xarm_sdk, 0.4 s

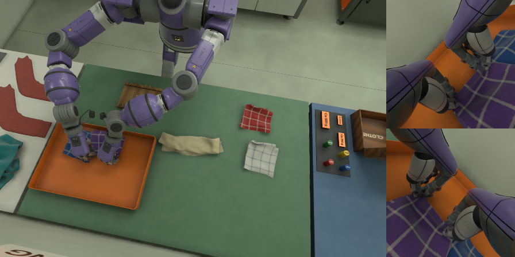R 621 -272 32, -1 0 -100, 94 35 -1, 0, tips 16 37 125, 20 53 126, 4 53 125, -12 47 122. L 622 -179 34, 0 0 -100, -93 36 0, 0, tips 16 -38 125, 22 -52 126, 4 -52 126, -13 -47 121. Base. Camera 803 199 971, -37 -5 -93, -18 98 2
right.set_servo_cartesian([620.9, -272.3, 32.3, -179.6, -0.4, 110.7])
right.set_gripper_position(4)
right.move_thumb(15.9, 37.2, 125.1)
right.move_index(20.3, 52.6, 126.2)
right.move_middle(3.5, 52.7, 125.1)
right.move_ring(-12.3, 46.7, 121.7)
left.set_servo_cartesian([622.3, -179.0, 33.9, -179.9, 0.0, -111.3])
left.set_gripper_position(0)
left.move_thumb(15.8, -37.6, 124.8)
left.move_index(22.4, -52.1, 126.2)
left.move_middle(4.0, -52.2, 125.9)
left.move_ring(-12.6, -46.8, 121.4)
base.move(0.0, 0.0, 0.0)

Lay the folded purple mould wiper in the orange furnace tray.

right.set_servo_cartesian([633.0, -272.3, 30.6, -179.8, -0.2, 110.6])
right.set_gripper_position(0)
right.move_thumb(16.4, 51.7, 120.3)
right.move_index(19.8, 42.0, 122.3)
right.move_middle(3.9, 48.9, 123.3)
left.set_servo_cartesian([634.3, -178.6, 32.3, -179.7, 0.1, -111.3])
left.set_gripper_position(2)
left.move_thumb(16.5, -52.5, 119.9)
left.move_index(20.6, -41.7, 122.2)
left.move_middle(4.4, -46.9, 123.2)
left.move_ring(-12.6, -46.7, 121.4)
